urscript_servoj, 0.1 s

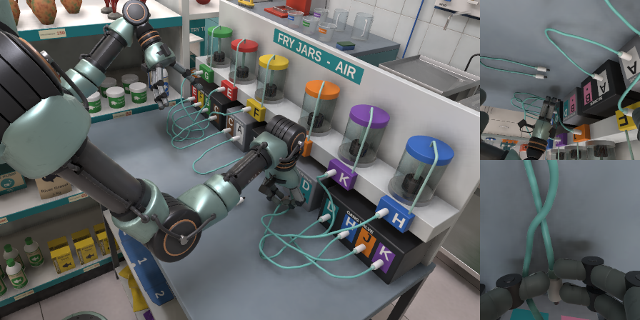R joints 24 14 83 15 -95 -96, 585 -322 889, 21 3 -98, -8 100 1, 5, tips 0 -17 131, 12 3 132, -12 7 133. L joints 32 -8 95 37 -113 -149, 558 38 1069, 9 -66 -75, 99 14 0, 126, tips 0 75 146, 12 -74 146, -12 -74 147. Torso joints 779. Base. Camera -28 -668 1516, 63 51 -59, 67 -74 7
servoj([0.4139, 0.2358, 1.4495, 0.2603, -1.6542, -1.6709]) # right
rq_move(245) # right
set_thumb([0.000, -0.017, 0.131]) # right
set_index([0.012, 0.003, 0.132]) # right
set_middle([-0.012, 0.007, 0.133]) # right
servoj([0.5653, -0.1413, 1.6625, 0.6481, -1.9720, -2.5973]) # left
rq_move(0) # left
set_thumb([0.000, 0.075, 0.146]) # left
set_index([0.012, -0.074, 0.146]) # left
set_middle([-0.012, -0.074, 0.147]) # left
set_torso([0.779])
set_base([0.000, 0.000, 0.0000])

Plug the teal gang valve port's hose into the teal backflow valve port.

servoj([0.4664, 0.2305, 1.3680, 0.2149, -1.6423, -1.5387]) # right
rq_move(255) # right
set_thumb([0.000, 0.003, 0.117]) # right
set_index([0.012, -0.013, 0.120]) # right
set_middle([-0.012, -0.012, 0.120]) # right
servoj([0.5658, -0.1417, 1.6612, 0.6475, -1.9717, -2.5976]) # left
set_thumb([0.000, 0.076, 0.146]) # left
set_index([0.012, -0.074, 0.147]) # left
